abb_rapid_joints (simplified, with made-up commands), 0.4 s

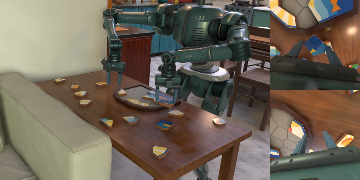R joints 90 57 -112 113 -99 69 35, 402 -253 56, 1 0 -100, 38 -92 0, 51. L joints 86 33 -105 111 80 -75 -51, 392 98 65, 1 0 -100, -75 66 -1, 72. Torso joints 322. Base. Camera 1445 884 605, -68 -64 -35, -70 72 5
T_ROB_R: MoveAbsJ [90.3,57.3,-112.2,113.1,-99.0,69.4,35.0], v10, fine, tool0;
T_ROB_R: g_MoveTo 50.5;
T_ROB_L: MoveAbsJ [86.3,32.5,-105.5,110.9,80.3,-74.7,-51.2], v10, fine, tool0;
T_ROB_L: g_MoveTo 72.0;
Set_torso [321.9];
Set_base [0.0,0.0,0.0];

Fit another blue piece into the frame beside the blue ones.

T_ROB_R: MoveAbsJ [90.5,68.3,-113.0,113.2,-99.5,69.2,46.4], v200, fine, tool0;
T_ROB_L: MoveAbsJ [85.9,14.6,-106.0,109.7,80.1,-75.0,-78.4], v300, fine, tool0;
T_ROB_L: g_MoveTo 67.2;
Set_torso [324.1];
